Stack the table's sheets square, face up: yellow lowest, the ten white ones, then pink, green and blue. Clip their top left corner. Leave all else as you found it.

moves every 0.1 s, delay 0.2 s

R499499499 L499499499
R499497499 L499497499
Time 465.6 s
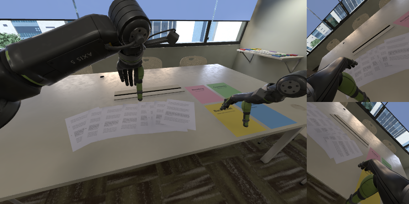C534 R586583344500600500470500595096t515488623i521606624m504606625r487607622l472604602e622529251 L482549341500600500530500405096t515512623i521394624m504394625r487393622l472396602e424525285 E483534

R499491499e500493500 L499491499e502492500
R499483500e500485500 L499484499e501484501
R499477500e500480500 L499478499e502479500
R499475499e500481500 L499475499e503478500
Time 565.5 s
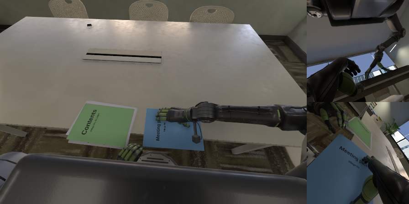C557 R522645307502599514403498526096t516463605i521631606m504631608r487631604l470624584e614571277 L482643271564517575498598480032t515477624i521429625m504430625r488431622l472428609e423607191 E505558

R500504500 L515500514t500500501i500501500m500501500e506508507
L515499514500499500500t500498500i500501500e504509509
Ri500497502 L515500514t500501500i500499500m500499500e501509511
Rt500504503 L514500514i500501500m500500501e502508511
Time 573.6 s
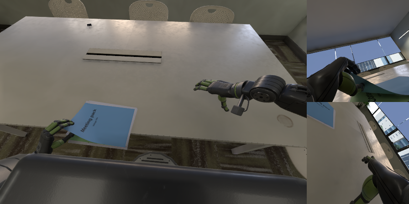C557 R565614324508599512430497572096t515464606i521629607m504631608r487631604l470624584e630552248 L403626291557536573500590456032t515477625i521430625m504430625r487430622l472427609e386580196 E505558

L483507478
L493503490
L499500499
hold
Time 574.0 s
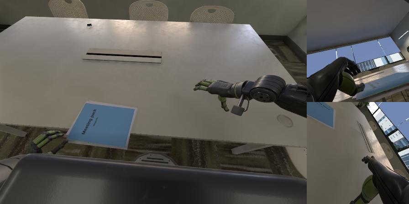C557 R565614324508599512430497572096t515464606i521629607m504631608r487631604l470624584e630552248 L395629281557536573500590456032t515477625i521430625m504430625r488430622l472427609e387579195 E505558

hold
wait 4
R500498501 L501497501
R500491501e500491501 L501490501e500492501
R500482501e500481501 L500482501e500483501
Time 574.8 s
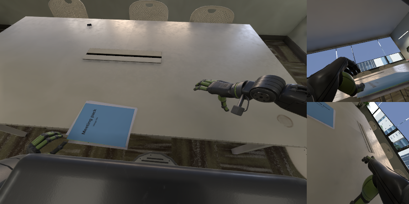C557 R565614324508599512430497572096t515464606i521629607m504631608r487631604l470624584e630552248 L395629281557536573500590456032t515477625i521430625m504430625r488430622l472427609e386579194 E505558

R501477501e500477500 L500477501e500479501
R501477501e500478500 L500477501e500478500
R500479501e500479501 L501479501e500480501
R500486501e500483501 L501485501e500485502
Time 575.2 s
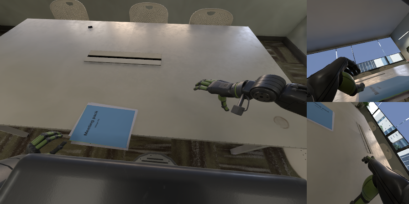C557 R565613324508599512430497572096t515464606i521629607m504631608r487631604l470624584e630551248 L395628281558536573500590456032t515477625i521430625m504430625r488430622l472427609e386577194 E505558

R500494501
hold
L500499500
hold
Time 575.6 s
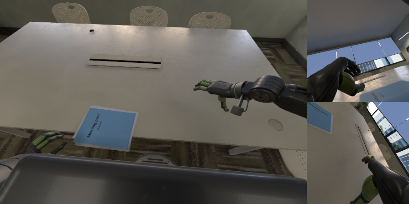C557 R565615324508599512430497572096t515464606i521629607m504631608r487631604l470624584e630553248 L395630281557537573500590456032t515477625i521430625m504430625r487430622l472427609e386580194 E505558

R501499500
L500499501 B500501500
B497506500
B491514500
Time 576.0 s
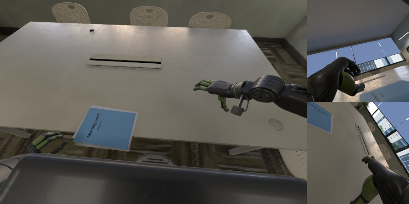C557 R565614324508599512430497572096t515464606i521629607m504631608r487631604l470624584e630553248 L395629281557536573500590456032t515477625i521430625m504430625r488430622l472427609e386579195 E505558

B484524500
B479533501
B475540501
B471546501
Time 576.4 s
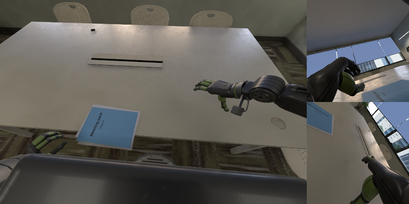C558 R564615323507599512430497572096t515464606i521629607m504631608r487631604l470624584e626553246 L394629280557537573499589455032t515477625i521430625m504430625r487430622l472427609e382579192 E505558

B468551501
B466554501
B465555501
B465554501
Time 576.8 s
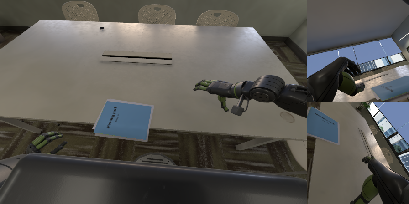C558 R565614324508599512430497572096t515464606i521629607m504631608r487631604l470624584e626553246 L395629281557537573500590456032t515477625i521430625m504430625r487430622l472427609e383579192 E505558

B467552501
B469549501
B472544501
B477537501
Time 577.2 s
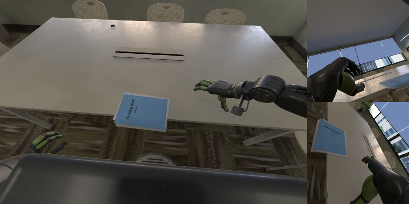C557 R565614324508599512430497572096t515464606i521629607m504631608r487631604l470624584e628553247 L395629281558536573500590456032t515477625i521430625m504430625r487430622l472427609e384579193 E505558

B482530500
B487521500
B492512500
hold
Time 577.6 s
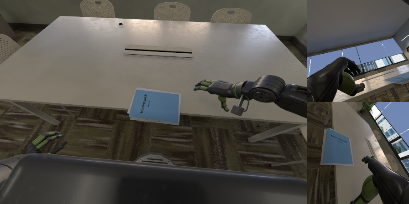C557 R566614324508599512430497572096t515464606i521629607m504631608r487631604l470624584e631553248 L396629281558536573500590456032t515477625i521430625m504430625r487430622l472427609e387579195 E505558

hold
hold
hold
hold
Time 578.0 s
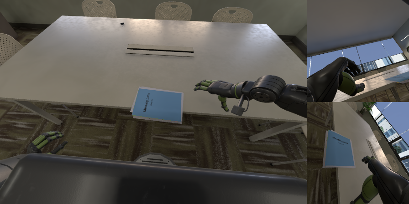C557 R565614324508599512430497572096t515464606i521629607m504631608r487631604l470624584e630553248 L395629281557537573500590456032t515477625i521430625m504430625r487430622l472427609e386579194 E505558

hold
hold
hold
hold
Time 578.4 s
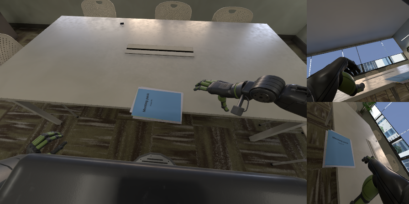C557 R565614324508599512430497572096t515464606i521629607m504631608r487631604l470624584e630553248 L395629281557536573500590456032t515477625i521430625m504430625r487430622l472427609e387579195 E505558

R492496512504499506500t500506506i500491508m500490508r500491508l502491509 L518507508503502500500t500507500i500493500m500493500r500492500l500493500
R483492522509498512500t500512510i500488510m500488510r500488510l502489511 L536516516505504499500
R481491524511498513500i500487510m500488510r500488509l502488511 L542519520506504499500
R482492522511498513500t500508506i500487509m500488508r500488508l500489508 L542518519506505499500
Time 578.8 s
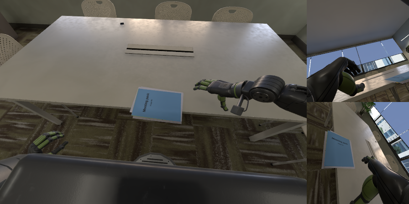C557 R562613327501599517430489571096t515467609i521625612m504625613r487626609l471618591e630553250 L400632283559534573499591458039t515480625i521426626m504426625r487425622l472423610e388585197 E505558

R482493518510498514500t500505503i500487507m500487507r500488507l500485509 L542518518507505499500
R483494514510498514500t500504502i500484506m500487505r500489506 L542518518507505499500
R485496511511499514500t500504502i500486503m499488503r500489503l500489505 L541518518506505499500
R486499508510499514500t500506503i500492501m499490501r500490501l500488503 L540517518506504499500
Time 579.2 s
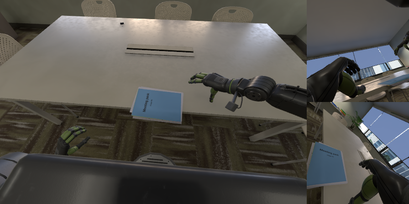C558 R553609336481593532433464565096t515478618i521607623m505609624r487610620l473598606e629556252 L419640291565525572499595468046t515484625i521423625m504423625r487422622l472420609e395600204 E505558

R487502503509499514500t500508504i500487500m500488500r500487500l500488502 L541517517506504499500
R489504500510499514500t500507504i500488500m500488500r500488500l500495500 L540518517506505499500
R491508496510500514500t500510503i500488500m500488500r500488500l500497499 L540518517506505500500
R493511492509500514500t500510502i500489500m500488500r500488500l500497500 L541518518506504500500
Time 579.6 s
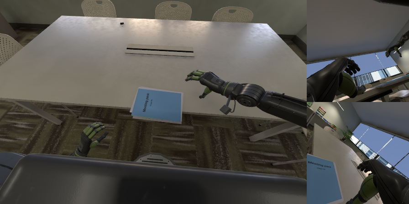C558 R546609339461581545442441557091t515486622i521590625m504594625r487595621l473583610e628566251 L438648298570517569499597478046t515484625i521423625m504423625r487422622l472420609e404613214 E505558

R495516487509500514500t500510501i500495500m500490500r500489500 L541518518506504499500
R497519483510501515500t500513500i500496500m500495500r500495500l500499500 L539517517505505499500
R499524478510502515500t500512500m500497500r500497500 L525510511503503500500
R501528472509502514500t500511500 L509503504501501500500
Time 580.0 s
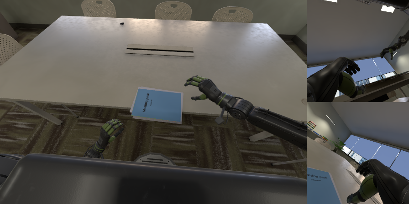C558 R543613336446563556457422547066t515499624i521579625m504579625r487580621l473580609e625578244 L456655306575509566499599487046t515484625i521423625m504423625r487422622l472420609e415622228 E505558

R502530466509502513500t500502500i500498500
R504531462509502513500t501512499i500493499m500496499r500499500
R505531460508502512500t500505500i501500500m500499500
R506531460507503510500t500502500i500502500
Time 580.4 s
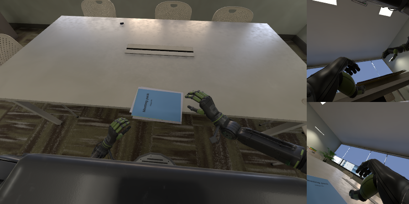C558 R543626323437542565477409536053t515510624i521577625m504578625r488578621l473580609e621588238 L461657308576508564499599489046t515484625i521423625m504423625r487422622l472420609e417623230 E505558

R507529460506503509500t499500500m500502500
R507528459506502509500t500501500m500501500
R507526459505502508500
R506525461504502507500
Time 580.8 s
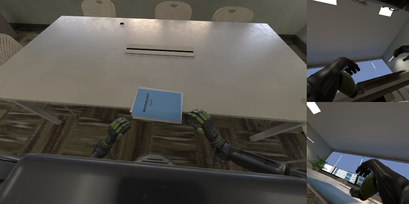C558 R547638305435524572493404526047t515515624i521577625m504577625r488578621l473580609e616597232 L461657308576508564499599489046t515484625i521423625m504423625r487422622l472420609e417623230 E505558

R500524483505501504500
R491524509507500501500e475526514
R487524523507500499500
R487523523506500499500
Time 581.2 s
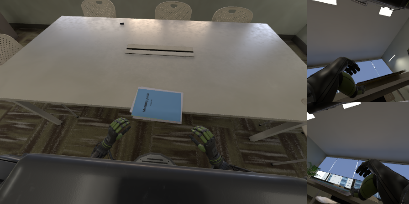C557 R548650294435513575502402518046t515516624i521577625m504577625r488578621l473580609e606607231 L461657308576508564499599489046t515484625i521423625m504423625r487422622l472420609e417623230 E505558

R491514514 L499500501
R497504505501500500500
hold
hold
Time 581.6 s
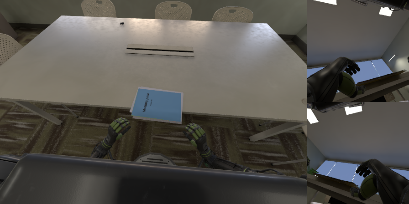C558 R544657301435507576501401511046t515516624i521577625m504577625r488578621l473580609e598614236 L461657308576508564499599489046t515484625i521423625m504423625r487422622l472420609e417623230 E505558

hold
hold
hold
R501500501
hold
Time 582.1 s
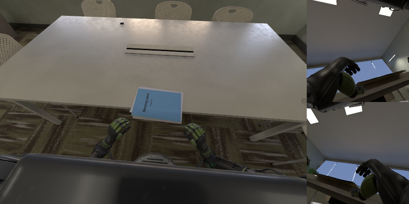C558 R544657301435507576501401511046t515516624i521577625m504577625r488578621l473580609e598614237 L460657308576508564499599489046t515484625i521423625m504423625r487422622l472420609e417623230 E505558

hold
R500499500
hold
R498499504 L503500504
R492499514 L510500512
R488500522 L515499519
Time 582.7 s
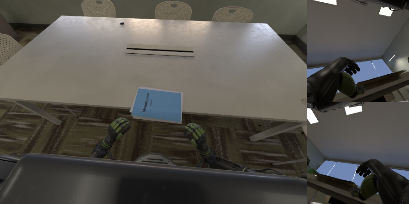C557 R544657301435507576501401511046t515516624i521577625m504577625r488578621l473580609e598614237 L461657308576508564499599489046t515484625i521423625m504423625r487422622l472420609e417623231 E505558

R488500523 L517499522
R488499523 L517499522
R488499522 L516499521
R488499523 L517500520
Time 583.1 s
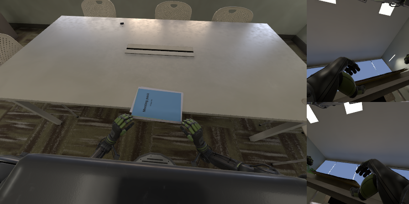C558 R539657310435507576501401511046t515516624i521577625m504577625r488578621l473580609e593616242 L467657316576507564499599489046t515484625i521423625m504423625r487422622l472420609e421625237 E505558

R487499523 L517500520
R488499523 L516499521
R488500522 L516499521
R490499518 L514499516
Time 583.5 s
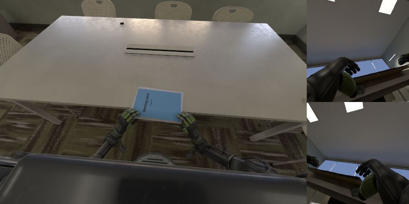C558 R534657320435507576501401511046t515516624i521577625m504577625r488578621l473580609e587618248 L475657325576507564499599489046t515484625i521423625m504423625r487422622l472420609e427627245 E505558

R495499509 L507499507
L501499501
hold
hold
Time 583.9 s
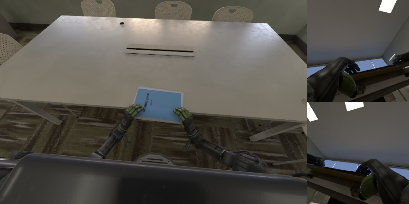C558 R531657326435507576501401511046t515516624i521577625m504577625r488578621l473580609e584619251 L480657331576508564499599489046t515484625i521423625m504423625r487422622l472420609e430627249 E505558

hold
hold
R500499499 L499499498
hold
hold
